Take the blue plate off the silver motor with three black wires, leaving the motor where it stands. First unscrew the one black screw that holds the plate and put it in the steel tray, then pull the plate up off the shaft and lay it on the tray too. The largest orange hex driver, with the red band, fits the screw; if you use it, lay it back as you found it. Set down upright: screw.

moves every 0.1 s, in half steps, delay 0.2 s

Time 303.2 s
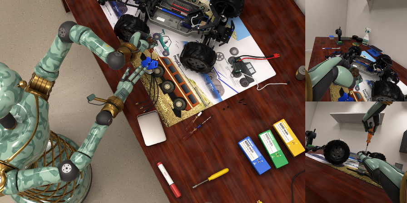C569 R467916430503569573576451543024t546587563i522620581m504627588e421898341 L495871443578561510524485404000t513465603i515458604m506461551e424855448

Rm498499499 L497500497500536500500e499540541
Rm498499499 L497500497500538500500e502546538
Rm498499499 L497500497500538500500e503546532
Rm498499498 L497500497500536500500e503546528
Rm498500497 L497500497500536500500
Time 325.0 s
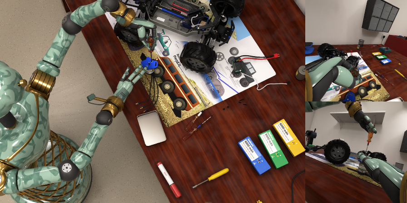C569 R467917431502569572576452543024t546587563i522620581m504628585e421898341 L492871439518562423407485466000t513465603i515458604m506461551e421880468

Rm498498502 L496500499501536498500t504474486i504520489
L496500499502536499500t504472483i505522487
Rm498498502 L494500498502524501500
Rm498499501
Lt503476488i503517491
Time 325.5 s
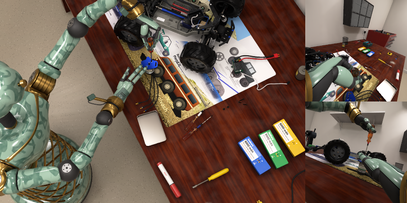C569 R467916431503569573576452543024t546587563i522620581m504628587e421898341 L491871439491562422401485500000t513465603i515458604m506461551e427873461

Lt503478489i503516492
hold
Rm498500500 L496502499t503477488
Rm498500499 L496504499
L496506499500488500500
R492504498m498500499 L499506498500472500500t504474486i504519489
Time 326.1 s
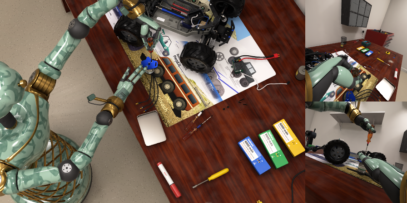C569 R468916431503569573576452543024t546587563i522620581m504628587e421898341 L490871439490562422401485501000t513465603i515458604m506461551e428872460

Rm498500499 L499506498500464500500t504472484i504522487
Rm498500499 L501504498500462500500t505469481i505525484
Rm498499499 L501504498500462500500i505524485
Rm498500498 L500504500498462499500
Rm497500497 L500504500498462499500
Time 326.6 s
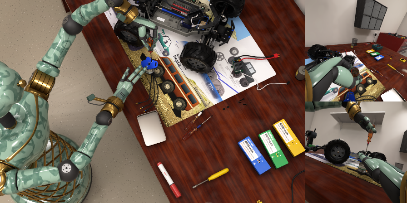C569 R467917430502569573576452543025t546587563i522620581m504629586e421898341 L491871439512562422405486473000t513465603i515458603m506461551e422878467

Rm497501496 L500504500499462502500
Rm498501496 L501504498499462502500e501514502
Rm498502495 L501504498500462500500
Rm499500498 L500504500500462500500
Rm501498502 L500504500500462500500
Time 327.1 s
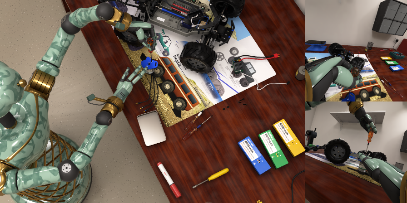C569 R467917431502569572576452543025t546587563i522620581m502631581e421898341 L493871440539562432420486442000t513465603i515458603m506461551e420882469

Rm502498504 L498504499498462499500
Rm502498504 L498504499498462499500
Rm501499503 L500504500499462502500
Rm501499503 L500506500499460502500
L500506500500460500500
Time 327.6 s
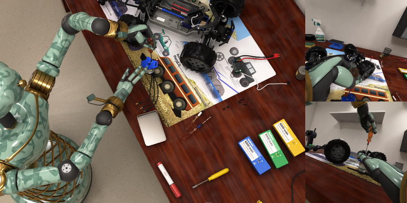C569 R467917430502569572576452543025t546587563i522620581m503630583e421898341 L494871440561561449445486417000t513465603i515458603m506461551e421880468

L500504500500462500500e518484482
Rm500498503e499506502 L502506501500462500500
L501506502498462499500
Rm499497504 L499504502498462499500e513472477
L499504502500462500500
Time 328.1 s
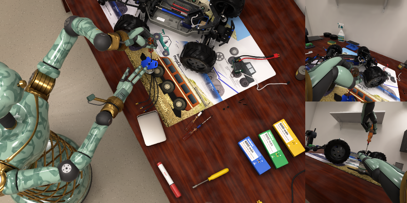C569 R467917430502569572576452543025t546587563i522620581m505630584e421898341 L494871441575562474479486403000t513465603i515458603m506461551e425874463

Rm499498502 L498504501500462500500
Rm499498503 L498504501500462500500
L500506500500462500500
Rm498498502 L500506500500462500500e512472458
Rm498496504 L499506502500462500500
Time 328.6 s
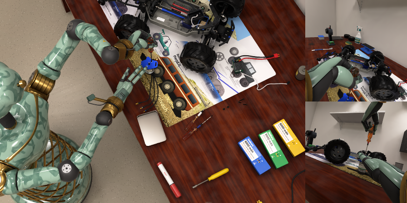C569 R467917430502569573576452543025t546587563i522620581m504630585e421898341 L495871443579561502514486402000t513465603i515458603m506461551e429866455

L499506504500462500500e514476452
Rm498498502 L499506502500462500500
Rm498498503 L499504502500462500500
L499504502500474500500
Rm499497503
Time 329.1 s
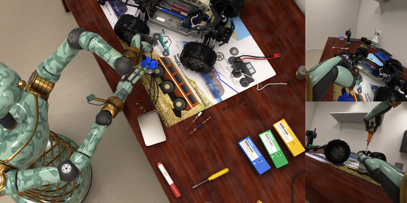C569 R467917430502569572576452543025t546587563i522620581m504629585e421898341 L494871444573562530548486413000t513465603i515458603m506461551e432859443

hold
Rm498497503
Rm498498502
Rm498499501
hold
Rm498499500
Rm498499500
Rm498499500
Rm498499499 Lt504469481
Rm498499499
Rm498499499
Rm497500498
Rm497501497
Rm497501496
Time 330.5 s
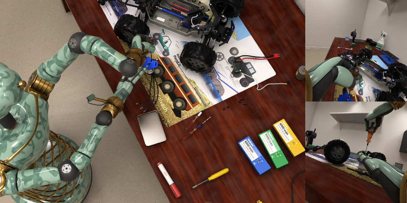C569 R467917430503569573576452543024t546587563i522620581m504628586e421898341 L494871445570562536554486417000t513465603i515458603m506461551e433858438

Rm498502495
Rm498502495
Rm499502494
Rm499499499
Rm501498503
Rm502498505
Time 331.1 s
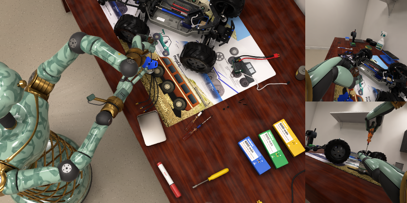C569 R467917431502569572576452543026t546587563i522620581m502631580e421898341 L494871445570562535554486417000t513465603i515458603m506461551e433857438

Rm502498505
Rm501499503
hold
Rm500499502
Rm500498502
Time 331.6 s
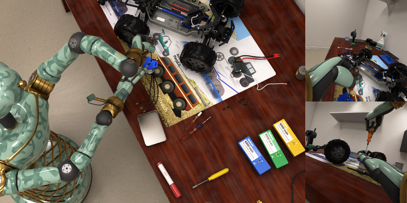C569 R467917430502569572576452543025t546587563i522620581m504630584e421898341 L494871445570562535554486417000t513465603i515458603m506461551e433857438

Rm500498503
Rm500498503
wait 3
Rm499499502 L500502500e498496493
R494500500 L500500500500502500500e495492495
L498500499500516500500
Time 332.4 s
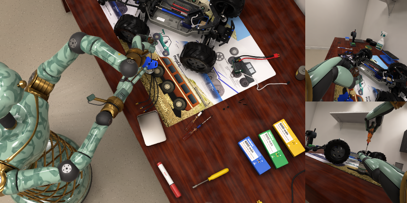C569 R467917430502569572576452543025t546587563i522620581m504630585e421898341 L494871445570562536554486417000t513465603i515458603m506461551e433857438

Rm499497503 L496500499500530500500
L496500499500536500500t504472484i504521488
Rm499498501 L497500497500536500500t505469481i505524485
Rm498499501 L497500497500536500500t503474486i503519490
L499500498500538500500t503477488i503516492
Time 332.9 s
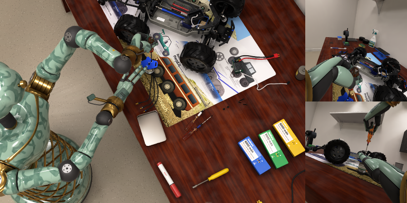C569 R467916431502569573576452543024t546587563i522620581m504628587e421898341 L495871444576562521537486408000t513465603i515458603m506461551e428856444

Rm498499500 L499500498500538500500
L497500497500536500500
Rm499499499 L497500497500536500500e491534539
Rm499499499 L497500497500538500500t503474486i504520489e500544537
Rm499499499 L497500497500538500500t503475487i504519490e503548534
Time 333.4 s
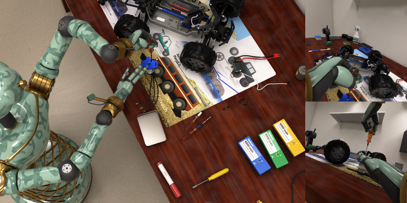C569 R467916431503569573576452543024t546587563i522620581m504628587e421898341 L495871443578562493503486401000t513465603i514458604m506461551e422861456

Rm499499499 L497500497500536500500t502477489i503517492
Rm498500498 L497500497500536500500e502542523
Rm498500497 L497500497500536500500
Rm498501496 L498500499500536500500e504540516
Rm499501495 L496500499500536500500t503474486i503520489
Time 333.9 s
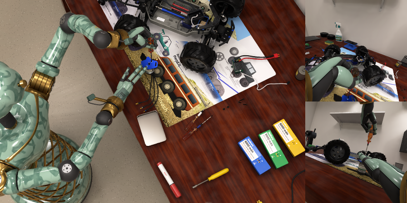C569 R467916431503569573576452543024t546587563i522620581m504628587e421898341 L494871441571562466467486407000t513465603i515458604m506461551e422872465

Rm499502495 L497500497500536500500t503477488i503517491
Rm499500499 L495500495500538500500t503474486i503520489
Rm500502499 L495500496500538500500t503475487i503518490
Rm501498505 L496500499501536498500t504474486i504519489
Rm501498505 L496500499501536498500t503477488i503516491
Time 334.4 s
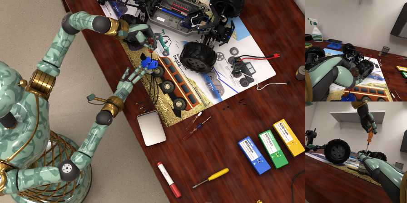C569 R467917431502569572576452543025t546587563i522620581m503631580e421898341 L494871440554562443437485424000t513465603i515458604m506462551e421880468

L495500496500538500500i503516492
Rm500499501 L495500496502538501500
R494500498m500499502 L496500499502536501500t503476487i503518491
Rm500499502 L496500499500536500500t503477488i503517491
L494500498500536500500
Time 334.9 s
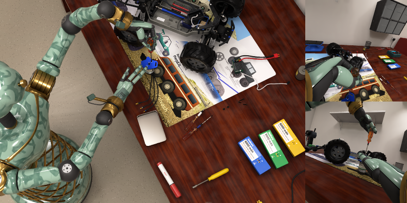C569 R467917431502569572576452543025t546587563i522620581m503630584e421898341 L492871439530562427414485452000t513465603i514457604m506462551e420881469

Rm500498503 L494500498501536498500
L497500497501538498500
Rm500497503 L496500499502538501500
Rm500496504 L494500498502534501500
L495500496500520500500
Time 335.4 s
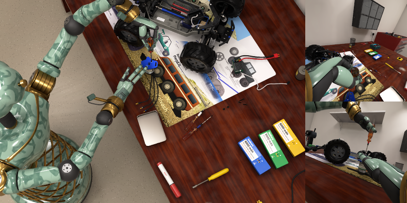C569 R467917431502569572576452543025t546587563i522620581m504630585e421898341 L491871439503561421402486485000t513465603i515458604m506461552e424877465

Rm499499501
Rm499499501 L494500498501500498500
L494500498
hold
Rm499498502 L496500499500500500500
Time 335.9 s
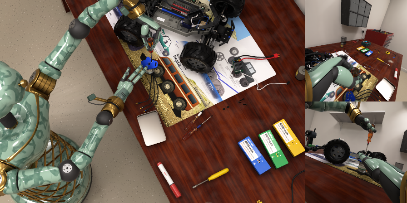C569 R468917431502569572576452543025t546587563i522620581m504629585e421898341 L490871439490562422401485501000t513465603i515458604m506461552e429873460

hold
L495502496
L495504496
L497506497500492500500
Rm499498502 L499506498500476500500t504474486i503519489
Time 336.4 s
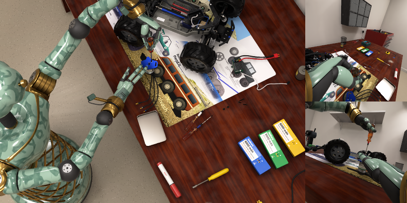C569 R467917431502569572576452543025t546587563i522620581m504629585e421898341 L491871439490562422401485501000t513465603i515458604m506461552e429873459

R494502498 L498506499500466500500t505472484i504522487
Rm498498503 L498504499500462500500t505469481i504525485
Rm498497503 L501504498500462500500
L501504498500462500500
L500504500500462500500i505525484
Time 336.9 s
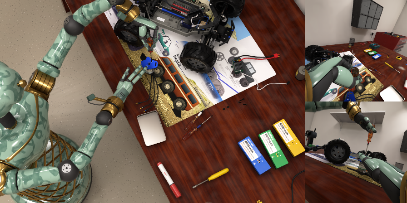C569 R467917431502569572576452543025t546587563i522620581m504629585e421898341 L491871439508562422403486479000t513465603i515458604m506462551e423878466

L500504500498462499500
L501504498498462499500
L501504498500462500500e504510501
L500504500499462502500
L500504500499462502500
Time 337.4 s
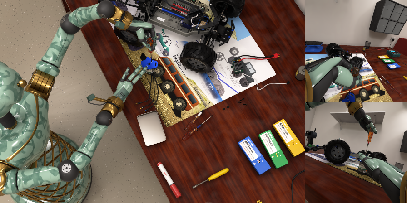C569 R467917431502569572576452543025t546587563i522620581m504629585e421898341 L492871439535562430417486446000t513465603i515458604m506462551e420881469

Rm498497504 L500504500500462500500
L500504500500462500500
Rm498496505 L500504500498462499500
L500504500498462499500
L499506502500462500500
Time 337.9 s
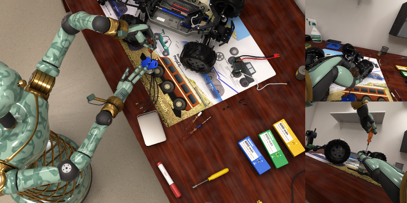C569 R467917431502569572576452543025t546587563i522620581m504629585e421898341 L494871440557562446441486421000t513465603i515458604m506462551e421880468

L499506502500460500500
L500504500499462502500
L500504500499462502500
L500506500500462500500
L499504502500462500500
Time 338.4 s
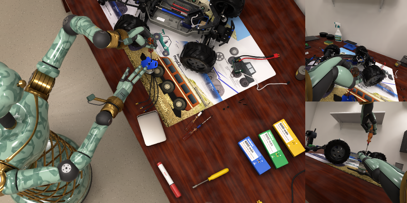C569 R467917430502569572576452543025t546587563i522620581m504629586e421898341 L494871441573562470473486405000t513465603i515458604m506462551e424873464

Rm498497503 L499504502500460500500
L500506500498462499500
L500506500498462499500
L499506502500462500500e513472460
L499506502500462500500e508468457
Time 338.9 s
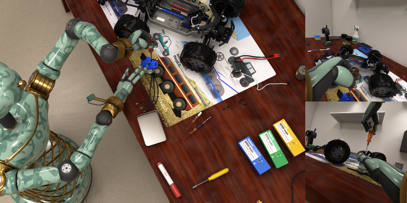C569 R467917430502569573576452543025t546587563i522620581m504629586e421898341 L495871443579562497508485401000t513465603i515458604m506462551e428866455

Rm499497504 L499506502500462500500e509472453
L499506502500462500500e511476447
L499506504500462500500
Rm499495505 L499506502500470500500e512490456
Rm498494506
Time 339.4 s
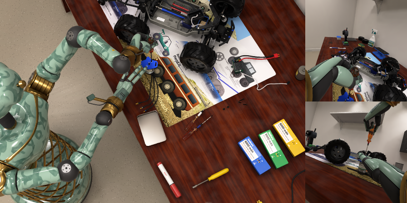C569 R467917430502569572576452543025t546587563i522620581m504629585e421898341 L495871444574562526542486411000t513465603i515458604m506462551e431858443

hold
Rm498497503
Rm498498502 L498504501500498500500
hold
Rm498497502
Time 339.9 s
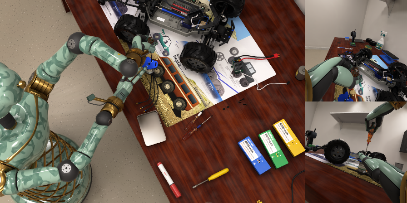C569 R467916430502569573576452543024t546587563i522620581m504628586e421898342 L494871444570562535554486417000t514465603i515458604m506462551e432856437

hold
hold
L500502500
R494500498m498498502 L500500500500508500500
L499498498500524500500
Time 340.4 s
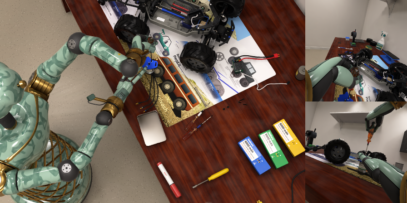C569 R467917431502569572576452543024t546587563i522620581m504629585e421898342 L494871445570562536554486417000t514465603i515458604m506462551e432856437

Rm498499502 L497498497500534500500
L494498498501538498500t503471483i504522487
Rm498498503 L495500496501538498500t503474485i503519489
Rm498497504 L497500497500536500500t503476487i503517491
L497500497499536502500t503477488i503516491
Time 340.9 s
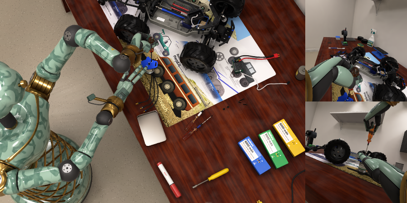C569 R467917431502569572576452543025t546587563i522620581m504629585e421898341 L495871444577562519534486407000t513465603i515458604m506462551e427857445

L497500497500538500500i503516492
L497500497500538500500
Rm498498502 L499500498500536500500t503474486i504520489e498538537
L499500498500536500500t504472484i505523487e504548537
L497500497500536500500t502478488i503517491e503548532
